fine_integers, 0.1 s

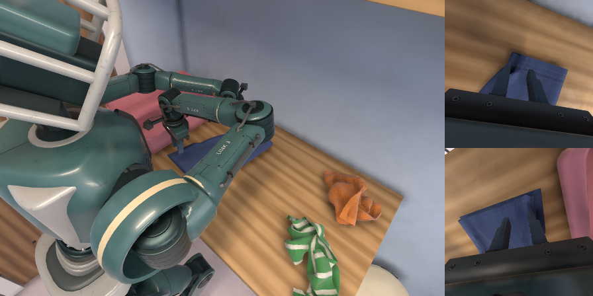R 325 121 844, 0 2 -100, 19 98 2, 31. L 616 45 829, 40 -8 -91, 3 -99 11, 30. Base. Camera -5 -410 1475, 51 47 -72, 69 -72 2
32498,12057,84374,-3064,-31220,-366,3101,61619,4477,82941,29774,817,6250,2963,0,0,0

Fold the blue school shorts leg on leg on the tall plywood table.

32355,13890,83402,-1771,-31415,-148,3100,62290,3676,82139,29694,-448,6652,2963,0,-4,0
